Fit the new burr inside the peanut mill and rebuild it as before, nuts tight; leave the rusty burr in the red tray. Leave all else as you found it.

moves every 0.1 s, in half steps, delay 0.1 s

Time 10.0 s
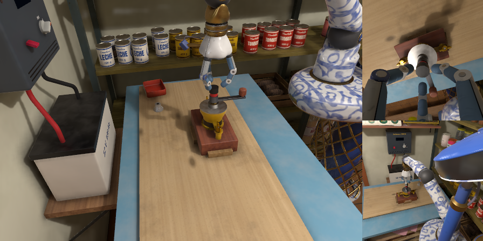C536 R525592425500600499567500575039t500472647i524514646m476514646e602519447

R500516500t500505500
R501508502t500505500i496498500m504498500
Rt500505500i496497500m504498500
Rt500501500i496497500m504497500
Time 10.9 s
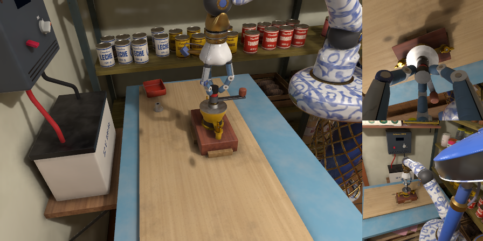C536 R525595425500600499567500575025t500479647i519510647m484509647e602520447

Ri473484482
hold
R500498500500498500500
R500498500500484500500
R501498502499466498500
R501498502499434498500
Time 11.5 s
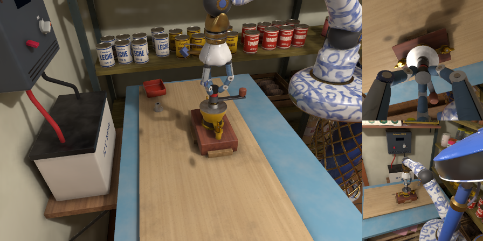C536 R525595425500600499563500578023t500481646i517510646m484509646e602520447

R500498500500408500500
R500498500500394500500t500525486i470482479m529484479
R498498501500390500500t500528484i468480475m532482475
R498498501499392498500t500530481i465478471m535481471
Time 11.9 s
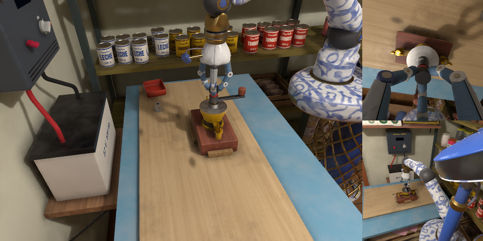C536 R525595425501600499508501600022t500481646i517511646m484509646e601519450

R501498502499392498500
R500498500500390500500
R500498500500390500500
R500498500499390498500
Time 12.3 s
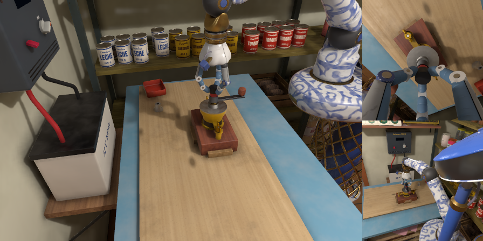C536 R525595425500600500427501568022t500481646i516510646m484509646e599518455

R498498501499390498500
R498498501500392500500
R500498500500390500500
R500498500499392498500i466478472m536482471
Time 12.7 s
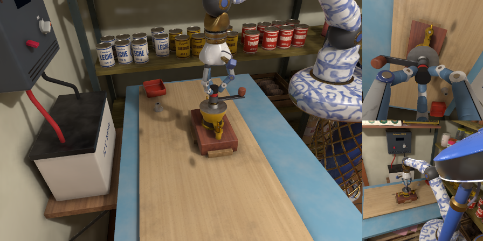C536 R525595425501600500400501505022t500481646i516510646m484508646e597518458

R500498500499392498500
R500500500500392500500
R500500500500392500500
R500500500499392498500
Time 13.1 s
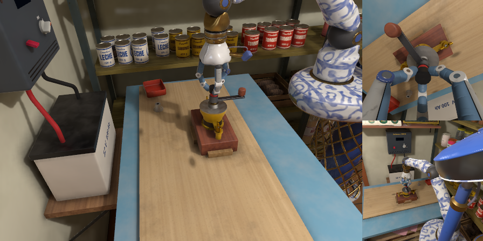C536 R525595425500600500434500425022t500481646i516510646m484509646e595518463

R499500498499392498500
R500500500500390500500
R502500499500390500500
R502500499500392500500
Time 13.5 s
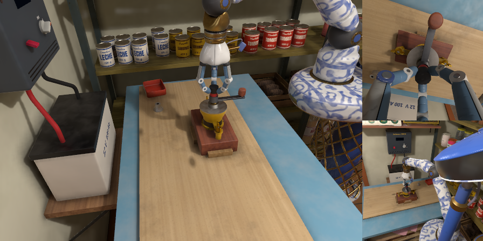C536 R525595425501600499508499400022t500481646i516510646m484509646e593519467

R502500499500392500500
R502500499500392500500
R500500500499392498500
R500500500499392498500
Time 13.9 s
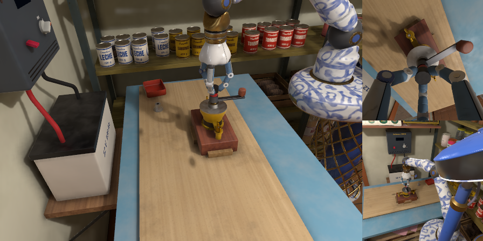C536 R525595425501600500576499435022t500481646i517508646m485510646e591520471

R502500499498390501500t500523488i472484481m528484480
R503500500498390501500t500508497i489494495m511494495
R501500502500398500500t500499500i500501500m499500500
R500500500500436500500t500499500i501501500
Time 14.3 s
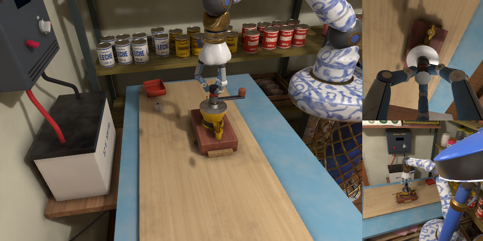C536 R525595425501600499600499501022t500481646i518508646m485510646e589521473

R500500500500484500500t500499500i501500500m499501500
R500502500500542500500t500499500i502500500m499501500
R500500500500586500500t500496500i504502500m496503500
R500500500500608500500t500495500i504503500m494503500
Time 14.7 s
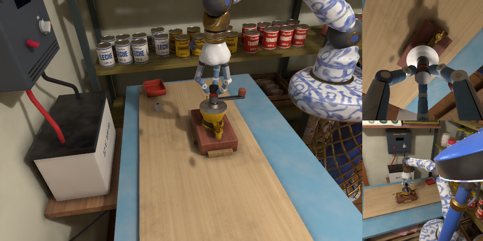C536 R525595425501600499600499507028t500478647i520510647m482512647e589521473

R500500500500612500500t500496500i503503500m496502500
R500498500500612500500i501502500
R501498502500612500500
R501500502500612500500
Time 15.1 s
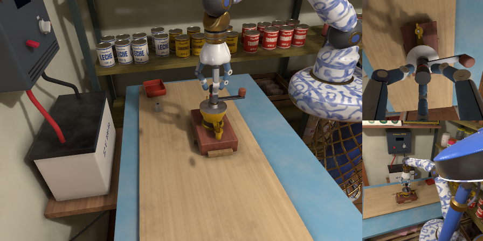C536 R525595425501600499573499432037t500474647i523513647m478514647e592519470

R500500500502610499500
R500498500502610499500
R500498500500610500500
R500498500500610500500
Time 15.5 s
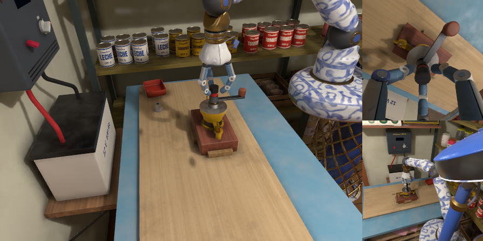C536 R525595425501600499500499400037t500474647i523513647m478514647e594518466

R500500500500612500500
R500500500502612499500
R501500502502612499500
R500500500500610500500
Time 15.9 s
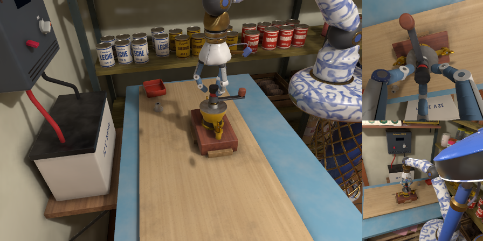C536 R525595425501600499427500432037t500474647i523513647m478514647e596518462

R500500500501610502500
R500498500500612500500
R500498500500612500500
R501498502500610500500
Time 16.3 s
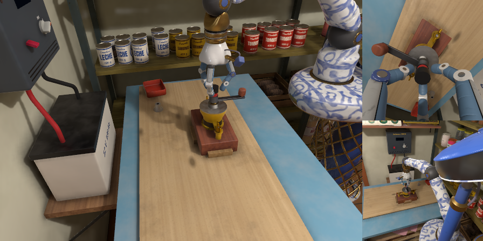C536 R525595425501600499400501506037t500474647i523513647m478514647e598518458

R501500502501612502500
R500500500501612502500
R500500500500612500500
R500500500500610500500
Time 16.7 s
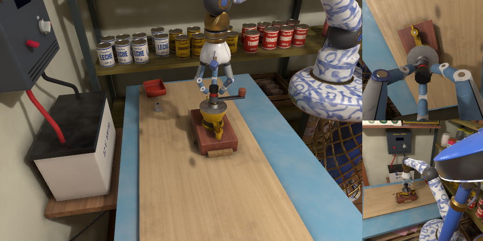C536 R525595425500600499429501570037t500474647i523513647m478514647e599518455

R500500500500612500500
R500498500500612500500
R500498500500612500500t500503500i497499500m502498500
R500498500501612502500t500505500i496497500m504497500
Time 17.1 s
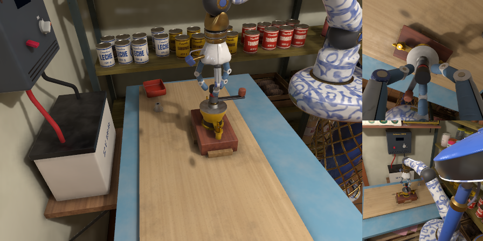C536 R525595425501600499513501599037t500474647i523513647m478514647e601519450

R500500500501604502500t500505500i496497500
R502500499500566500500t500505500i496497500m504497500
R500500500500524500500t500505500i495498500m504497500
Rt500505500i499500500m504497500
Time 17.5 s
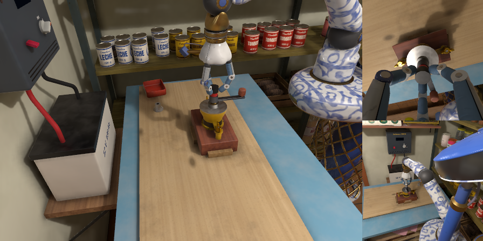C536 R525595425501600499566500575027t500479647i520511647m482511647e602520447

Rt500506498i492496497m507496497
R501500502500492500500t500517491i478488487m521488487
R501500502500454500500t500519489i475486484m524486484
R501500502500412500500t500515492i480489489m519489489
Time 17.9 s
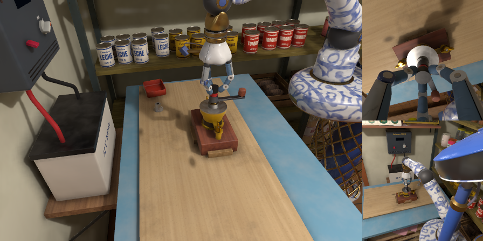C536 R525595425500600499566500576024t500481647i518510647m483510647e602519448

R501498502500392500500
R501498502500386500500m519490489
R500498500499388498500i480490489m520490488
R500498500499388498500i481491490m519490489e492500512
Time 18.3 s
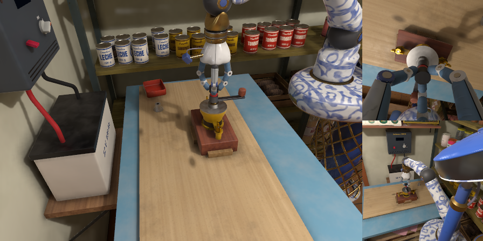C536 R525595425500600499501501600023t500481646i518509646m483509646e601518451

R501500502500388500500
R501498502500388500500t500513493i483491491m518491490
R501498502500388500500
R501500502500388500500
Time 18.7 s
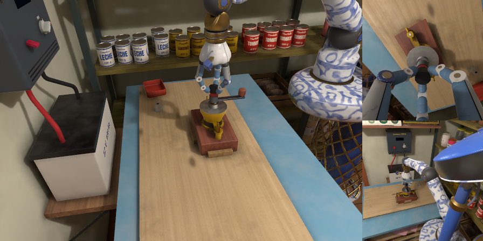C536 R525595425501600499427501568023t500481646i517510646m483509646e599518454

R500500500500388500500t500513495i484491492m517492491
R498498501499388498500t500512495
R498498501499388498500
R500500500500388500500
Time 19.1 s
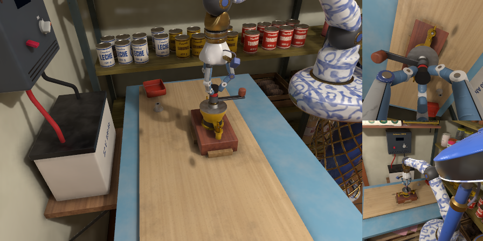C536 R525594425501600499400500493023t500481646i517509646m483509646e598518458

R500500500500390500500
R500500500500388500500
R498500501499388498500
R498500501499388498500
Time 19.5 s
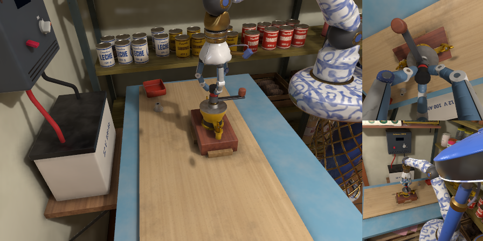C536 R525594425500600499445500417023t500481646i517509646m483509646e595518463

R500500500500388500500
R500500500500388500500
R500500500500388500500
R500500500500388500500
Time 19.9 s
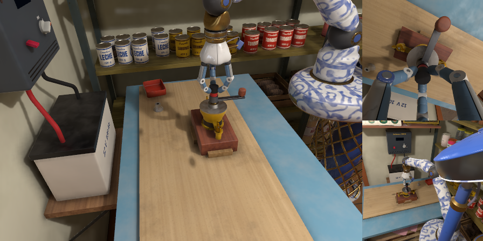C536 R525594425501600499513499401023t500481646i517509646m483509646e594518466

R500500500498390501500
R499500498497388500500
R500500500500388500500
R500500500500388500500t500510496i488494495m513494494
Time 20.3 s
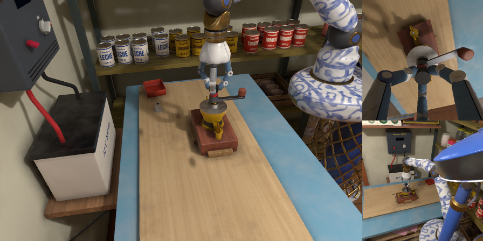C536 R525594425501600499581499442023t500481646i518509646m483509646e592519470

R502500499500388500500t500503499i496498498m505498498
R502500499500396500500t500499500i501500500m499500500
R502502499500434500500t500499500i501500500m499501500
R500502500499482498500t500498500i501501500m499501500
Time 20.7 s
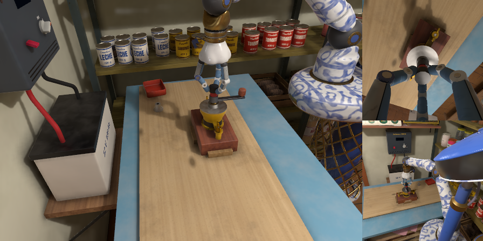C536 R525594425501600500598499518025t500480647i518510647m482510647e589521473

R500500500500540500500t500498500i502501500m498501500
R500500500500586500500t500495500i504503500m496502500
R500498500500610500500m496502500
R500500500500614500500
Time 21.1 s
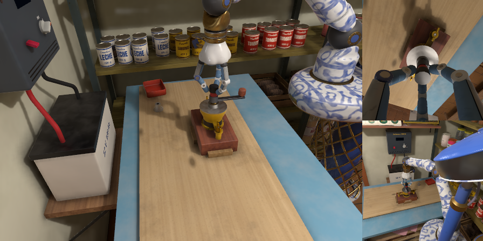C536 R525594425501600499599499487033t500476647i521512647m479511647e590520472

R500498500500610500500i501501500
R500498500502610499500m500501500
R500500500502610499500
R500500500501612502500
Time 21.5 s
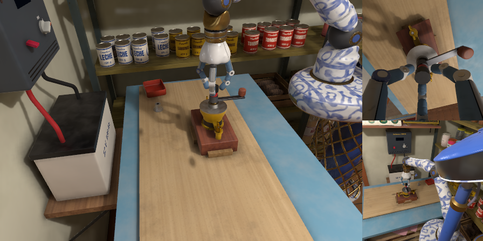C536 R525594425501600499566498425037t500474647i523513647m477513647e592519469

R501498502501612502500
R501498502500612500500
R500500500500612500500
R500500500502612499500
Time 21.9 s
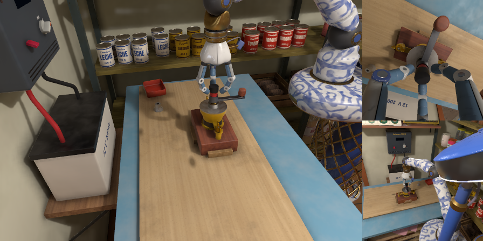C536 R525594425500600499481499402037t500474647i523513647m477513647e595518464

R500500500502612499500
R500500500500610500500
R500498500500612500500
R501498502500612500500
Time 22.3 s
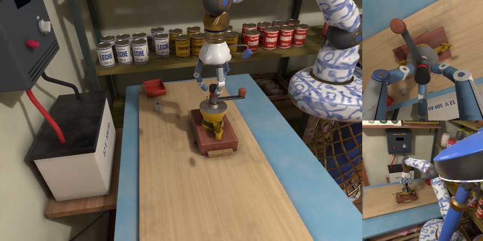C536 R525594425501600499415500447037t500474647i523513647m477513647e597518460

R500500500500610500500
R500500500500610500500
R500500500501612502500
R500498500501612502500
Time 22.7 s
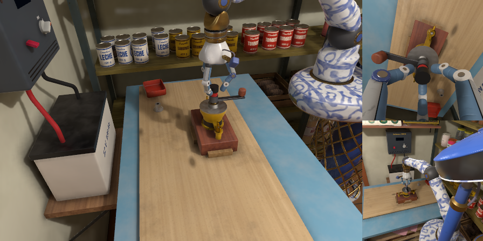C536 R525594425501600499403501526037t500474647i523513647m477513647e598518456

R500498500500612500500
R501500502500612500500
R501500502500612500500
R500500500500610500500
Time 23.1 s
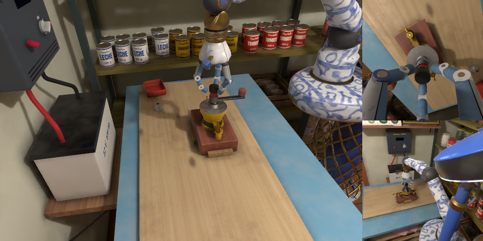C536 R525594425501600499454501589037t500474647i523513647m477513647e600518453

R500500500500610500500
R500500500501610502500t500503500i497499500m503499500
R500498500501612502500t500506500i495498500m504497500
R500498500500604500500i495497500m504497500
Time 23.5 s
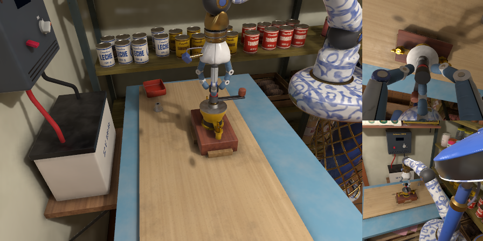C536 R525594425501600499532501595035t500475647i522513647m478513647e602519449

R500500500500566500500t500506500i495497500m504497500
R500500500500524500500t500506500i495497500m505498500
Rt500502499i498499499m502499499
Rt500506497i492496496m507495496
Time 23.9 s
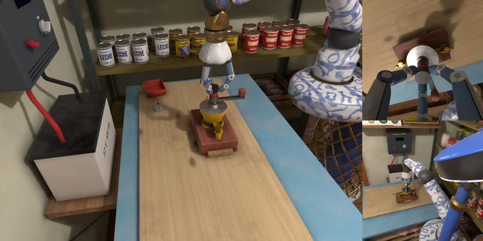C536 R525594425500600499567501574026t500480647i519511647m481511647e602520447

R501500502500492500500t500511494i486492492m513491492
R500500500500454500500t500514493i483490490m516490491
R500498500500412500500t500513494
R500498500500392500500
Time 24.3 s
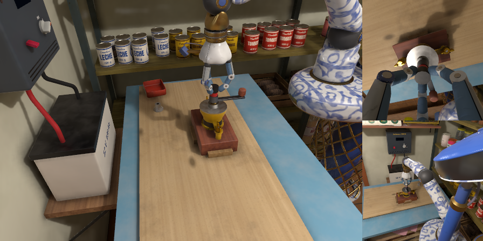C536 R525595425501600499549501587023t500481646i517511646m483510646e602519449

R501498502500390500500i485490492
R501498502500388500500
R500498500500388500500
R500498500500388500500
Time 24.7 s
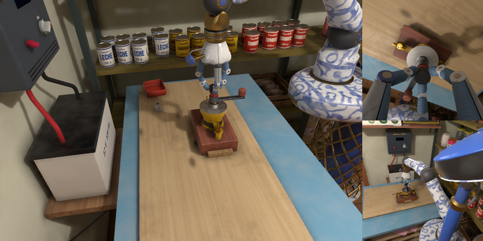C536 R525594425501600499480501598023t500481646i517511646m483510646e601518452

R500498500499388498500
R501498502499390498500
R501498502500390500500
R500498500500388500500i486489492
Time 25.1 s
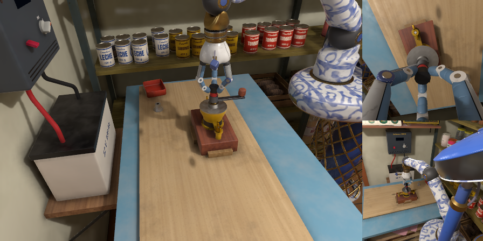C536 R525594425501600499415501553023t500481646i516511646m482510646e599518456

R500500500500388500500
R500500500499388498500
R500498500499388498500
R500500500500388500500
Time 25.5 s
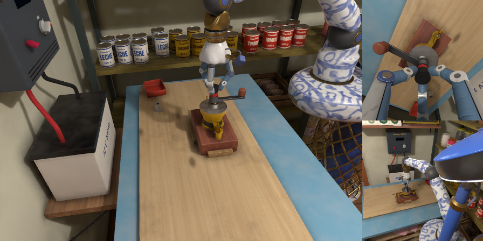C536 R525594425501600499407501464023t500481646i517510646m483510646e596518461

R500500500500388500500
R500500500500390500500
R500500500499388498500
R500500500499388498500
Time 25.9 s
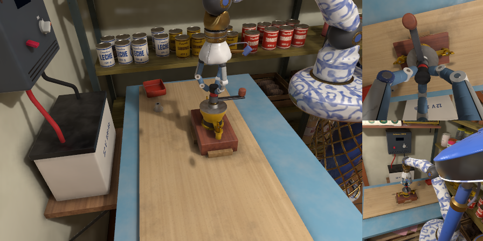C536 R525594425501600499462500407023t500481646i517510646m483510646e595518465

R500500500500388500500
R500500500498390501500
R500500500498388501500
R500500500500388500500
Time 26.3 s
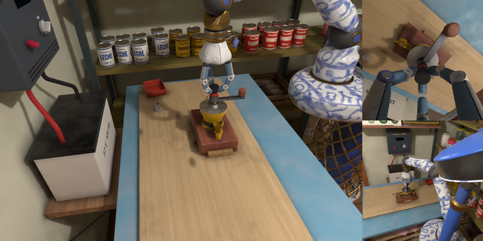C536 R525594425501600499542499409023t500481646i517510646m483510646e593519469

R500500500500388500500
R500500500499388498500i486488492
R500500500499388498500t500510496i489491495m511493495
R500500500500388500500t500503499i496497499m504498499
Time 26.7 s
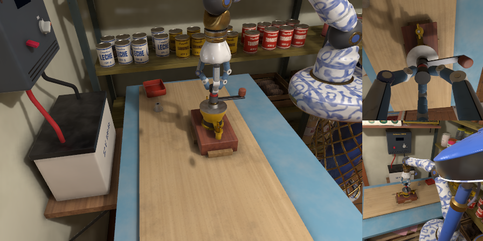C536 R525594425501600499595499469023t500481646i517510646m483510646e590520472

R500500500498396501500t500499500i500501500m499500500
R500502500498432501500t500499500i501501500m499500500
R500502500500482500500t500498499i501501499m499501499
R502500499500542500500t500498499i502500499m499501499
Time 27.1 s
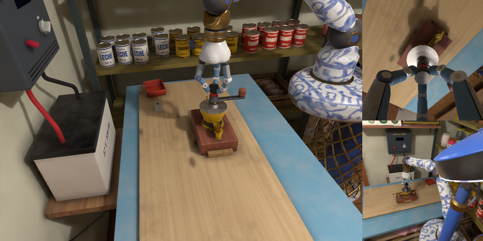C536 R525594425500600499596500527027t500479647i518512647m481510646e589521475

R500500500500586500500t500495500i504501500m496503500
R500498500500606500500i504502500
R500498500500612500500
R500498500502614499500i502501500
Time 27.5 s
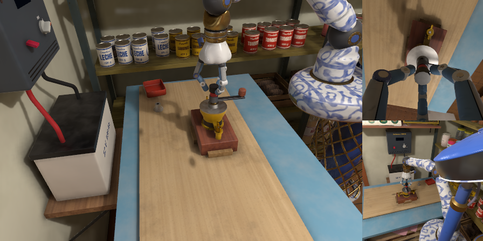C536 R525594425500600499598499478034t500475646i521513646m478512646e590520472

R500500500502610499500
R500500500500612500500
R500500500500614500500
R500498500500610500500
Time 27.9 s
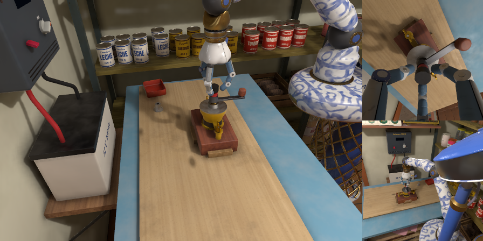C536 R525594425501600499540499408037t500474647i523514646m477513646e593519467

R500498500500610500500
R501500502500610500500
R501500502502612499500
R500500500502610499500
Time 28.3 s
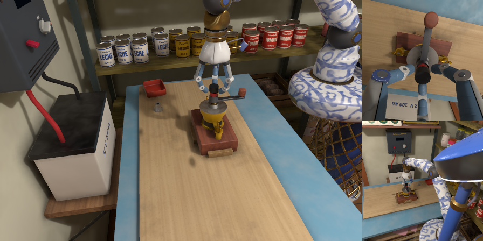C536 R525594425500600499461499408037t500474647i523514646m477513646e595518464

R500500500500612500500
R500498500500612500500
R500498500500612500500
R500500500500612500500
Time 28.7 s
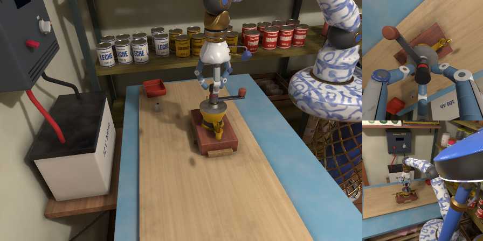C536 R525594425501600499406501466037t500474647i523514646m477513646e597518460

R500500500500610500500
R500498500500610500500
R500498500503612500500
R501500502503610500500
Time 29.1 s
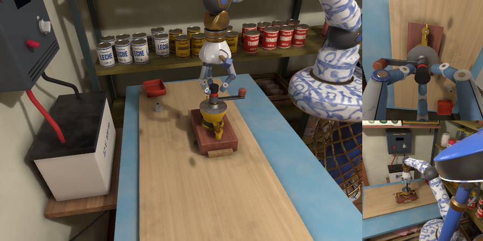C536 R525594425501600499411501545037t500474647i523514646m477513646e599518456

R500500500500612500500
R500500500498612501500
R500498500501612502500
R500498500501610502500
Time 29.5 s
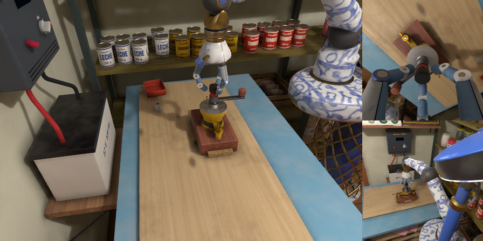C536 R525594425501600499463501593037t500474647i523514646m477513646e600518453

R500500500500610500500t500503500i498499500m502499500
R501500502500612500500t500505500i496498500m503498500
R500498500500604500500m504498500
R502500499500566500500t500505500i496498500m504498500
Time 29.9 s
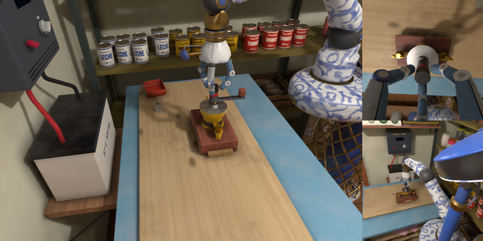C536 R525594425501600499551501586032t500477647i521512646m479512646e602519448

R500500500500524500500t500505500i496497500m504498500
Rt500505500m504498500
Rt500501500i499499500m501500500
R501500502500492500500t500506497i493496497m507496497
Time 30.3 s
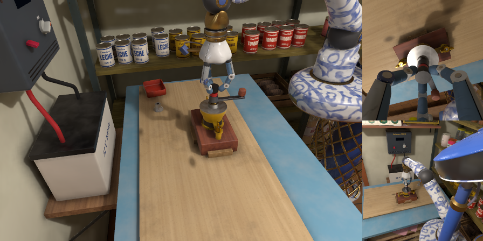C536 R525594425501600499567500574026t500480647i519511647m481511647e602520448

R501500502500456500500t500511494i487492493m513492493
R501500502500418500500t500514493i484490491m516491491
R500500500500398500500
R500498500500396500500
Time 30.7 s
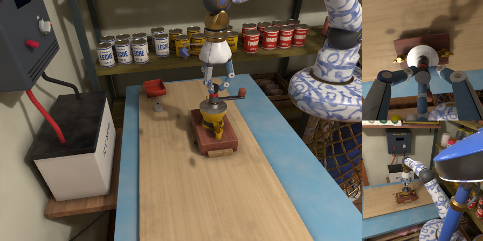C536 R525594425501600499533501594024t500481646i517511646m482509646e601519450

R498498501500394500500
R498500501500394500500i486490492
R498500501500396500500
R500498500499394498500
